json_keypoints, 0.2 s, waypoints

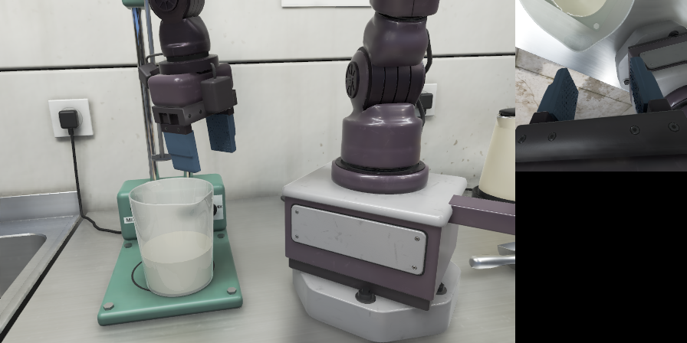R -166 172 233, 15 0 -99, 99 -1 15, 60. Camera -520 -162 343, 78 56 -28, 57 -82 -3
{"arm": {"points": [-184.0, 172.5, 351.4, -205.9, 172.6, 226.8, -126.7, 172.1, 238.7]}}

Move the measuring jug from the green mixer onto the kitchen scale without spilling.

{"arm": {"points": [-216.7, 192.4, 336.0, -242.7, 189.4, 212.3, -163.6, 197.2, 221.3]}}
